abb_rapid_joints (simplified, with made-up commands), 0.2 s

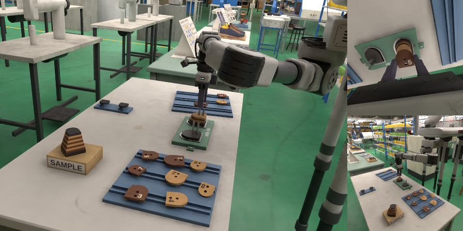R joints -63 99 84 132 79 88 -74, 591 -28 102, 0 -1 -100, 8 -100 1, 44. Torso joints 612. Base. Camera 345 1025 494, 29 -87 -39, -93 -35 8
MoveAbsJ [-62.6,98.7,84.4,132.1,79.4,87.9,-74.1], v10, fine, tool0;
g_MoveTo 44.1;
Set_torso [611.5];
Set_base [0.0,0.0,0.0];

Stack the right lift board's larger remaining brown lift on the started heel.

MoveAbsJ [-63.1,98.3,85.7,132.8,80.7,87.1,-76.0], v50, fine, tool0;
g_MoveTo 35.6;
Set_base [-0.1,0.1,0.0];
